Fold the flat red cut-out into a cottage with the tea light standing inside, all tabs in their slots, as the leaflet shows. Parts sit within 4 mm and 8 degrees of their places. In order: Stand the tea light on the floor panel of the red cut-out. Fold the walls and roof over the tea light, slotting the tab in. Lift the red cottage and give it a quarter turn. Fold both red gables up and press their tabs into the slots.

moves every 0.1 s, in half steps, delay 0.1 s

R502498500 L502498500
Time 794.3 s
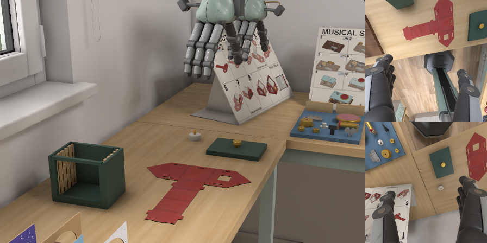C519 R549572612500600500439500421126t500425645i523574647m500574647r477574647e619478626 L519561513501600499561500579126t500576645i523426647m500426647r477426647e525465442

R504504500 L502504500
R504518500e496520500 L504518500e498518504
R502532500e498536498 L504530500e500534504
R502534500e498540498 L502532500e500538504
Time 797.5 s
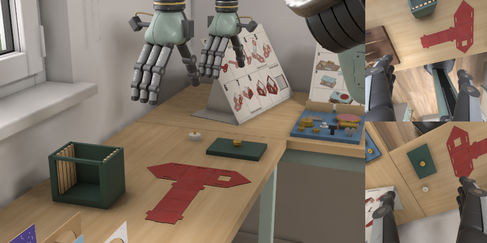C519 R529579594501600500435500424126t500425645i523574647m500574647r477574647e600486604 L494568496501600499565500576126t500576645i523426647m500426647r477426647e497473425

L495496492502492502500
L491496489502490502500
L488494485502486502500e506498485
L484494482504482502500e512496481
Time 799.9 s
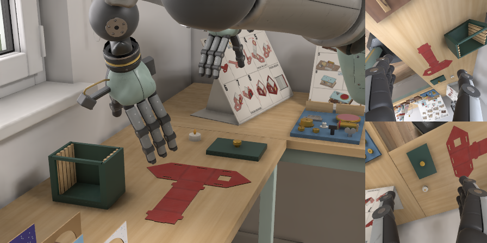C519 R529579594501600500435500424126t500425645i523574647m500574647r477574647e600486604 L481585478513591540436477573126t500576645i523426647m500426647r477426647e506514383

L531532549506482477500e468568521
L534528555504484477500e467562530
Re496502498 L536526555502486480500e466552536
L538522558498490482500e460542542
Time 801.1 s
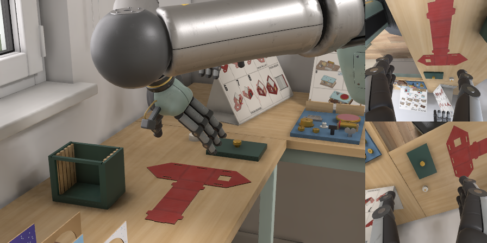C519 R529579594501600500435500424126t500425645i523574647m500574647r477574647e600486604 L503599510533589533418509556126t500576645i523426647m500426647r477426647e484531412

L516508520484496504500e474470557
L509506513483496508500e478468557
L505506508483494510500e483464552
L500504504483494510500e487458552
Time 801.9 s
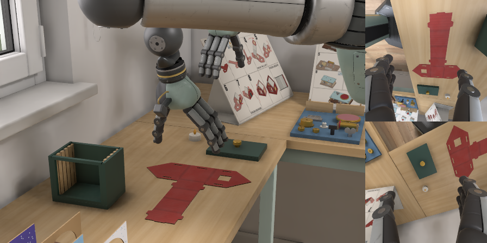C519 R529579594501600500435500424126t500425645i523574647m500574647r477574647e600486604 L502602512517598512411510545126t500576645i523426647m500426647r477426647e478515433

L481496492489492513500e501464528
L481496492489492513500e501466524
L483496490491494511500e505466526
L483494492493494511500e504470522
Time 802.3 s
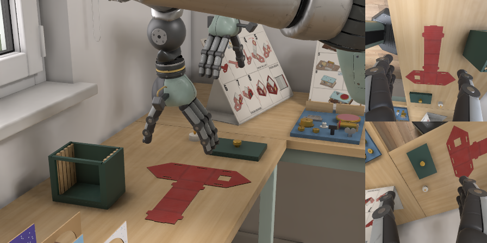C519 R529579594501600500435500424126t500425645i523574647m500574647r477574647e600486604 L497601510508600505408505540126t500576645i523426647m500426647r477426647e479507438

L485494492493494511500e504474522
L487494491493496509500e502484518
L491496493495496507500e501488512
L494496497e503488510
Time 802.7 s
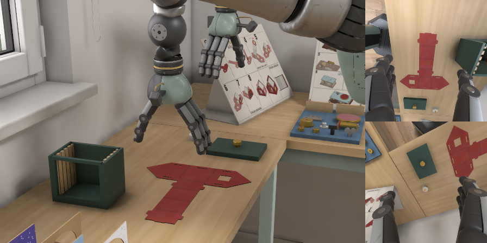C519 R529579594501600500435500424126t500425645i523574647m500574647r477574647e600486604 L493600508501600500407501536126t500576645i523426647m500426647r477426647e479502440

L498496498498498502500
hold
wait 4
L504498498
hold
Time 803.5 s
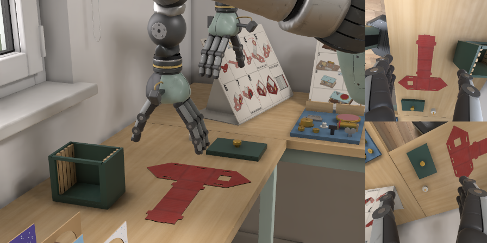C519 R529579594501600500435500424126t500425645i523574647m500574647r477574647e600486604 L493600508500600500406500535126t500576645i523426647m500426647r477426647e480501441

hold
R500502502500498500500t500501500i500499500m500499500r500499500 L502510500t500498500i500502500m500502500r500502500
R495508509500496500500t500505500i500495500m500495500r500495500 L502526500t500495500i500505500m500505500r500505500
R490516515500494502500t500508500i500492500m500492500r500492500 L502546500t500492500i500508500m500508500r500508500
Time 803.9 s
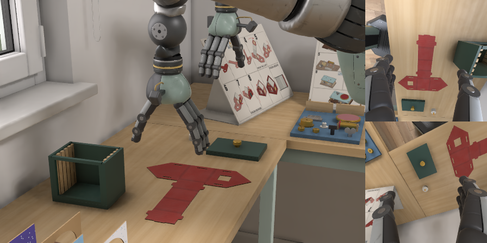C519 R529580594501600500436500423126t500425645i523573647m500573647r477573647e599486604 L493602508500600500406500535126t500574645i523427647m500427647r477427647e479503441

R486522520502492502500t500510500i500490500m500490500r500490500 L502562500t500490500i500509500m500509500r500509500
R484524522502490502500t500510500i500490500m500490500r500490500 L502572500t500490500i500510500m500510500r500510500
R482524522500490502500t500508500i500490500m500490500r500490500 L502568500t500492500i500510500m500510500r500510500e492534519
R482526524500488502500t500507499i500490499m500490499r500490499 L504552500t500493500i500504500m500504500r500504500e494524515
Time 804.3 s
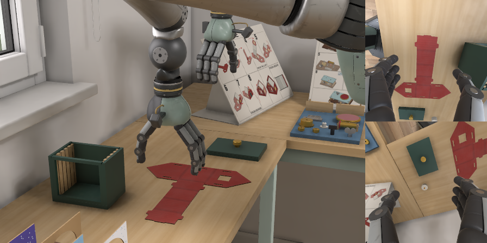C519 R525585599500600500441500419106t500437646i523560647m500560647r477560647e596490604 L493616508500600499406501535106t500563645i523439647m500439647r477439647e477510445

R484524524502488502500t500506499i500489499m500489499r500489499 L502532500t500494500i500504500m500504500r500504500
R482524524502490504500t500506500i500489500m500489500r500489500 L502514500t500502500i500502500m500502500r500502500
R484526524502490504500t500507499i500489500m500489500r500489500 Lt500491502i500508501m500508501r500508501
R482526524500490502500t500508499i500494500m500494500r500494500 Lt500501499i500502500m500502500r500502500
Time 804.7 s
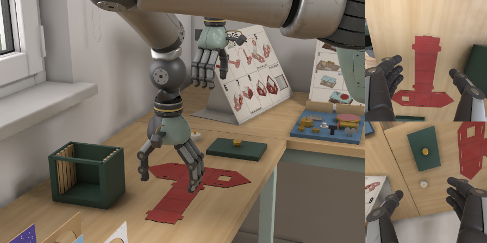C519 R521591604498600501448500415086t500444645i523547646m500547646r477547646e593493604 L493622508500600499406500535098t500559646i523444647m500444647r477444647e477513447

R482524524500490502500t500509500i500495500m500495500r500495500 L502498500t500498499
R482524524502488502500t500510500i500495500m500495500r500495500 Lt500495500i500502500m500502500r500502500
R482526522502488502500t500510500e479534496 Lt500481500i500510500m500510500r500510500
R482524522502490504500t500502500e482538500 Lt500500499i500499500m500499500r500499500
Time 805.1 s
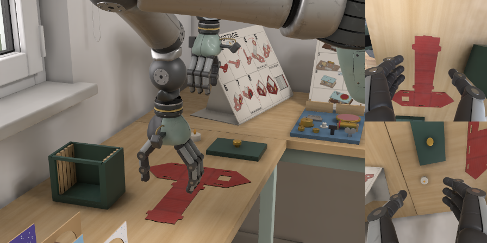C519 R516597610497600501456500410069t500453645i523540646m500540646r477540646e588498603 L493622508500600500406500535089t500555646i523448647m500448647r477448647e477513446

R484526524502490504500t500513499i500491499m500491499r500491499
R484526522500490502500t500502500i500499500m500499500r500499500
R486530520500492502500t500504500i500499500m500499500r500499500e479540496
R491538513502494502500t500499501i500503501m500503501r500503501
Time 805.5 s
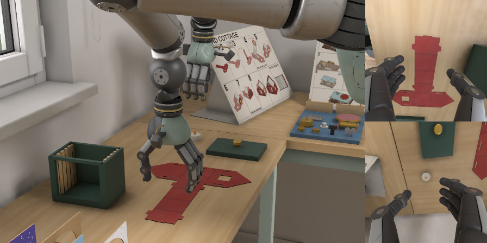C519 R512603615496600501463500407057t500461645i523536646m500536646r477536646e585505603 L493622508500600500406500535090t500554645i523446647m500446647r477446647e477513446

R497546508t500499500
R500550502500498500500i500502500m500502500r500502500
R502552500
R502552498
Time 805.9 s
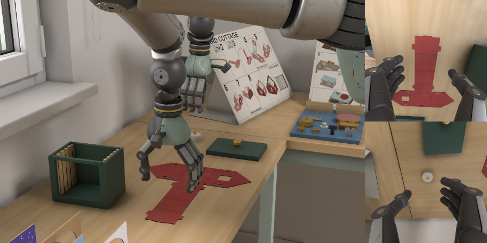C519 R511614616496600501465500406060t500460645i523538647m500538647r477538647e582513602 L493622508500600500406500535092t500556645i523446647m500446647r477446647e477513446

R502548500
R502536500e492536497
R504522500e496530500
R504510500e496518500
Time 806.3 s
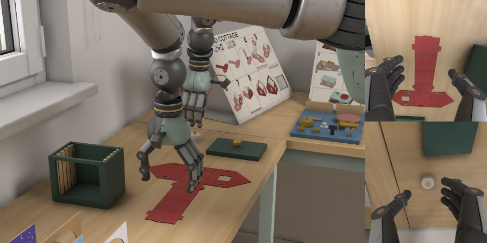C519 R510623616495600501465500406061t500460645i523538646m500538646r477538646e581520602 L493622508500600500406500535092t500556645i523446647m500446647r477446647e477513446

Re496510498
hold
hold
hold
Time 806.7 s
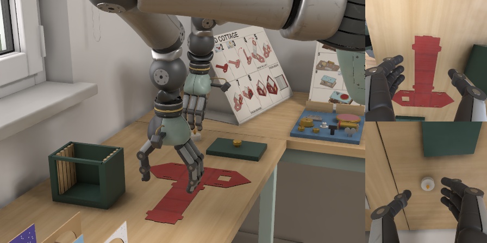C519 R510624616495600501465500406061t500460645i523538646m500538646r477538646e582521602 L493622508500600500406500535092t500556645i523446647m500446647r477446647e477513446

hold
R506498499
hold
hold
hold
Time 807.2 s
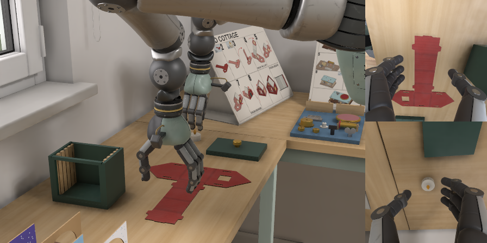C519 R511624616495600502465500406061t500460645i523538646m500538646r477538646e582521603 L493622508500600500406500535092t500556645i523446647m500446647r477446647e477513446

R502506498
R500516496
R498526496
R496532498
R498534498
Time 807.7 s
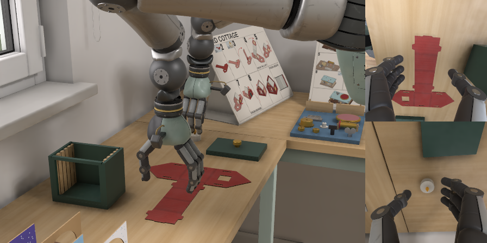C519 R510629616496600501465500406061t500460645i523538646m500538646r477538646e580525601 L493622508500600500406500535092t500556645i523446647m500446647r477446647e477513446

R500528498
R502520500
R502512500
R502504500
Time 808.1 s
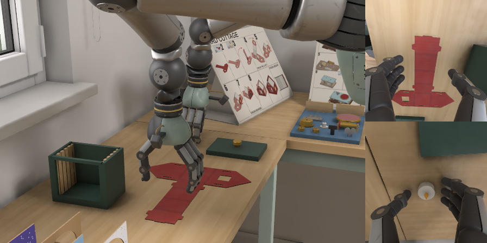C519 R509635616496600501465500406061t500460645i523538646m500538646r477538646e578528600 L493622508500600500406500535092t500556645i523446647m500446647r477446647e477513446

hold
Rt500502500i500498500m500498500r500498500
Rt500505500i500495500m500495500r500495500
Rt500509500i500492500m500491500r500491500
R504500500502500502500t500511500i500488500m500489500r500489500
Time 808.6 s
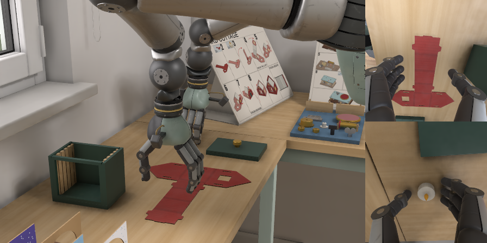C519 R509635616495600501465499406056t500462645i523537646m500536647r477536647e578529599 L493622508500600500406500535092t500556645i523446647m500446647r477446647e477513446

Rt500512500i500488500m500489500r500489500
Rt500512500i500488500m500488500r500488500
Rt500511500i500489500m500495500r500495500
Rt500502500i500494501r500495500
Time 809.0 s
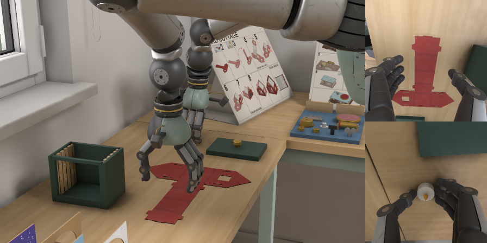C519 R509635616495600502465500406032t500474645i523525646m500524647r477522647e579528600 L493622508500600500406500535092t500556645i523446647m500446647r477446647e477513446

Rt500499500i500496501m500500499r500496500
Rt500502499i500501500m500498499r500499500
R504502502t500508498i500499499m500496499r500499499
Rt500512497i500497499m500494499r500498499
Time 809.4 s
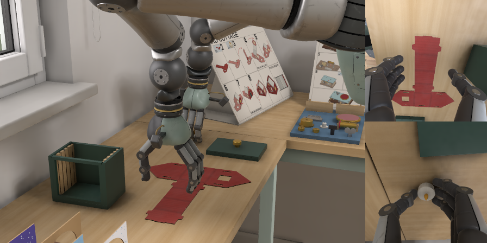C519 R509635616495600502465500406032t500475645i523522646m500525647r477519647e579528600 L493622508500600500406500535092t500556645i523446647m500446647r477446647e477513446

Rt500513496i500495499m500493499r500496499
Rm500491498
Ri500496499m500489497
Rt500509497
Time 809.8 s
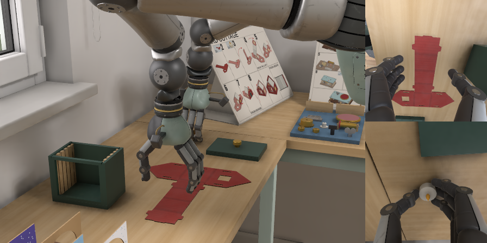C519 R509635616495600502465500406030t500479644i523518645m500526647r477516646e579528600 L493622508500600500406500535092t500556645i523446647m500446647r477446647e477513446

hold
hold
R504490498
R504476498
R503456494
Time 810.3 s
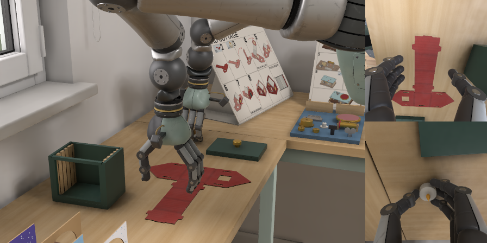C519 R509634616495600502465500406030t500479644i523516645m500527647r477516645e580527601 L493622508500600500406500535092t500556645i523446647m500446647r477446647e477513446

R506442485
R507438467
R504440445
R502456421e495468492
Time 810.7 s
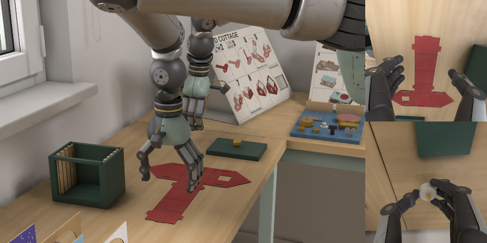C519 R510622611494600502465500406030t500479644i523516645m500527647r477516645e582518603 L493622508500600500406500535092t500556645i523446647m500446647r477446647e477513446

R503474409e489478487
R503486399e484488484
R505496395498500498500
R505500397
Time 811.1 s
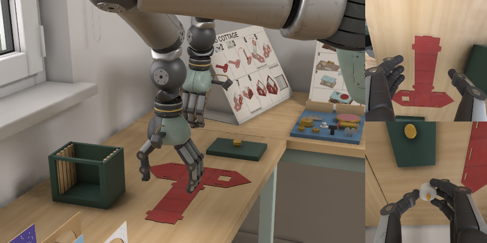C519 R510617590495600503465501406030t500479644i523516645m500527647r477516645e580514600 L493622508500600500406500535092t500556645i523446647m500446647r477446647e477513446

R505500397
R506502401
R505508409
R504520425
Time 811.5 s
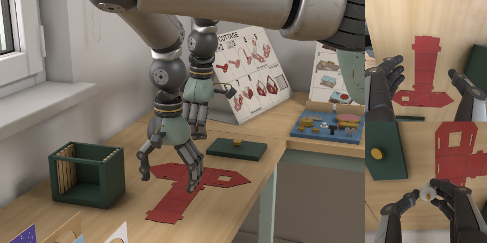C519 R510617568495600502465501406030t500479644i523516645m500527647r477516645e574516594 L493622508500600500406500535092t500556645i523446647m500446647r477446647e477513446

R504532441
R504538457498500502500
R505540467e486524483
R504532477
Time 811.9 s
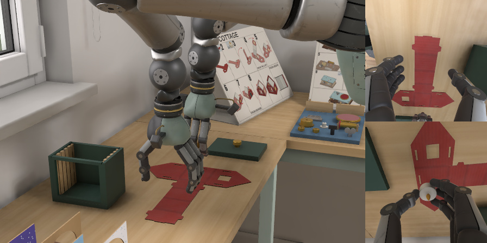C519 R510625556495600502465500406030t500479644i523516645m500527647r477516645e570522590 L493622508500600500406500535092t500556645i523446647m500446647r477446647e477513446

R503518486500500500500
R503506494
R504502498
hold
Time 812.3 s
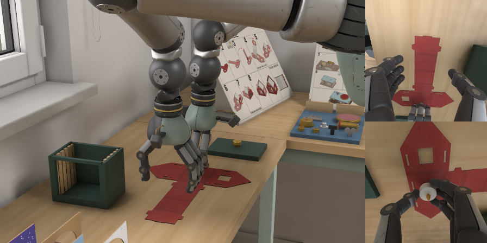C519 R510629553495600502465500406030t500479644i523516645m500527647r477516645e569523589 L493622508500600500406500535092t500556645i523446647m500446647r477446647e477513446

hold
R502502500
R500506500
R498512500
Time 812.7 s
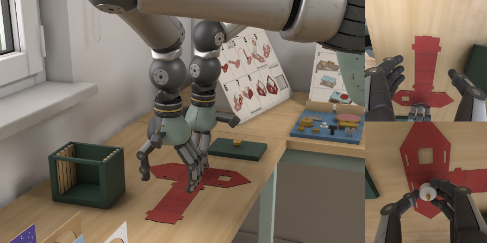C519 R510629553495600502465500406030t500479644i523516645m500527647r477516645e569524588 L493622508500600500406500535092t500556645i523446647m500446647r477446647e477513446

R498516500
R500514500
R502512500
R504508500t500508498m500487497
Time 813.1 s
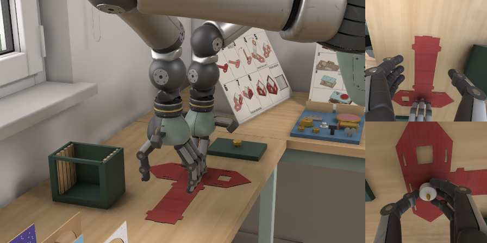C519 R509633553495600502465500406030t500479644i523516645m500527647r477516645e568527587 L493622508500600500406500535092t500556645i523446647m500446647r477446647e477513446

Rt500506499m500490498
R502500502t500502499m500497499
Rt500500499m500501500
Rt500499500i500501500r500501500
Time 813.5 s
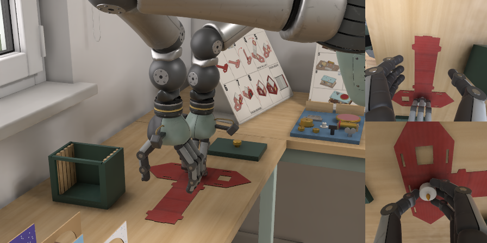C519 R510634553495600502465500406031t500479645i523516645m500527647r477516645e568527587 L493622508500600500406500535092t500556645i523446647m500446647r477446647e477513446

Rt500499500i500502500r500502500
Rt500499500m500501500
Rt500497500i500504500m500503500r500504500
Rt500492500i500508501m500507500r500509501
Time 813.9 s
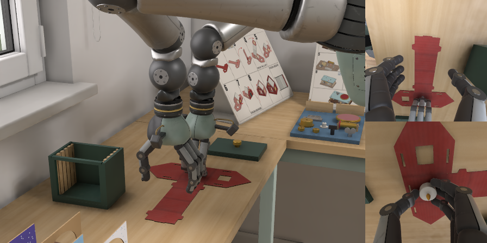C519 R510634553495600502465500406034t500477645i523518645m500529647r477517645e568527587 L493622508500600500406500535092t500556645i523446647m500446647r477446647e477513446

Rt500489500i500512501m500508499r500514501
Rt500489500i500513501m500508499r500514500
Rm500504499r500510500
Rm500501500
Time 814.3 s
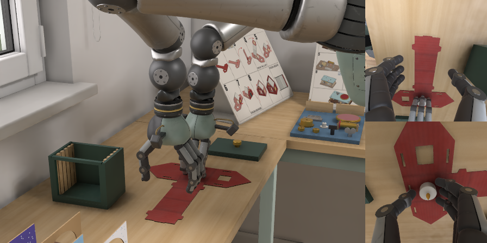C519 R510634553495600502465500406052t500467645i523530646m500537646r477531646e568527587 L493622508500600500406500535092t500556645i523446647m500446647r477446647e477513446

Rm500498500
Rm500497500
Rm500497500
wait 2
R504490500
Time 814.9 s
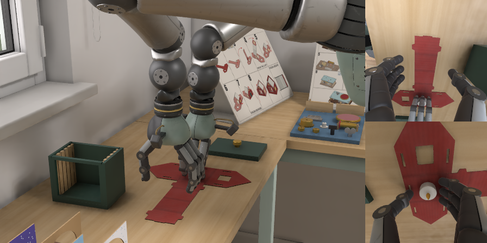C519 R510634553495600502465500406053t500464645i523533646m500535646r477534646e568527587 L493622508500600500406500535092t500556645i523446647m500446647r477446647e477513446

R504482500
R502470500
R502458500
R502446500
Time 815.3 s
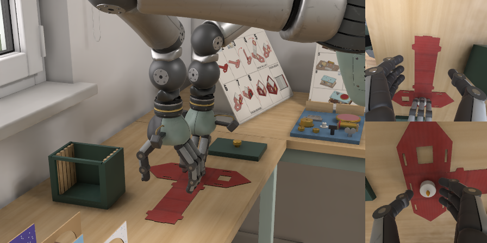C519 R510629553495600502465500406053t500464645i523533646m500535646r477534646e569523588 L493622508500600500406500535092t500556645i523446647m500446647r477446647e477513446

R502444500
R504454500
R504468500
hold
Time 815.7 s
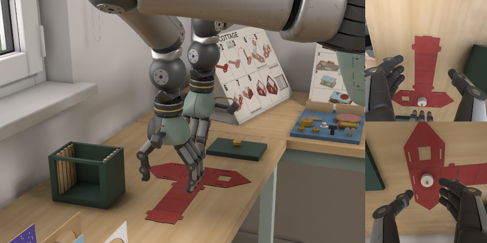C519 R510619553495600502465500406053t500464645i523533646m500535646r477534646e570518589 L493622508500600500406500535092t500556645i523446647m500446647r477446647e477513446

R502494500
hold
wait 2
Lt500503501i500492499m500497500r500492499
Lt500510502i500475496m500490501r500475496
